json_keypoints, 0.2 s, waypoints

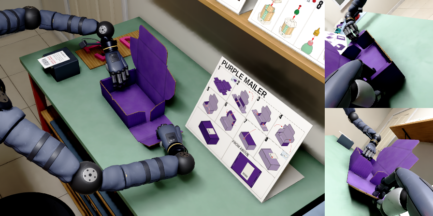R 583 -244 31, 12 63 -77, 13 76 64, 0, tips 14 38 123, 21 50 124, 3 55 125, -13 55 123, -28 52 110. L 551 114 30, 0 -5 -100, 3 100 -5, 3, tips 15 -39 123, 21 -58 125, 4 -57 124, -12 -56 120, -28 -55 108. Base. Camera 96 -1261 1182, 33 67 -67, 90 -44 -1
{"right": {"points": [568.7, -319.3, 123.4, 581.5, -251.9, 24.5, 584.0, -236.6, 37.2], "thumb": [14.2, 37.8, 123.1], "index": [21.0, 50.3, 123.6], "middle": [3.4, 54.8, 124.9], "ring": [-13.3, 54.8, 122.6], "little": [-27.7, 51.8, 109.7]}, "left": {"points": [550.3, 120.8, 150.3, 551.2, 125.9, 29.8, 550.5, 102.9, 31.1], "thumb": [15.3, -39.2, 123.1], "index": [21.2, -57.5, 125.1], "middle": [4.3, -56.9, 124.1], "ring": [-12.0, -55.6, 119.9], "little": [-27.8, -54.5, 108.5]}, "base": [0.0, 0.0, 0.000]}

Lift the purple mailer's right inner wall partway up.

{"right": {"points": [571.5, -319.1, 122.5, 583.4, -252.6, 22.8, 586.3, -237.3, 35.3], "thumb": [20.6, 74.7, 102.7], "index": [19.7, 33.5, 114.3], "middle": [4.8, 43.0, 118.9], "ring": [-11.9, 45.0, 118.8], "little": [-27.6, 51.5, 109.6]}, "left": {"points": [551.1, 120.6, 141.4, 551.1, 124.7, 21.0, 550.5, 104.6, 22.0], "thumb": [16.0, -71.2, 106.1], "index": [19.4, -32.3, 112.4], "middle": [4.6, -50.8, 121.7], "ring": [-11.7, -51.6, 118.1], "little": [-27.2, -53.4, 108.1]}}
